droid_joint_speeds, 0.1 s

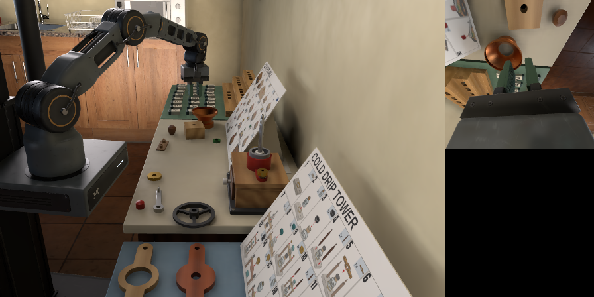R joints -63 51 58 1 69 127, 329 537 150, -1 3 -100, -90 -43 -1, 22. Torso joints 442. Base. Camera 574 -840 547, -9 91 -41, 99 11 3

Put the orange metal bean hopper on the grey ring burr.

[-0.09, 0.35, -0.30, -0.06, 0.02, 0.03, 0.77, 0.001, 0.000, 0.000, 0.00]
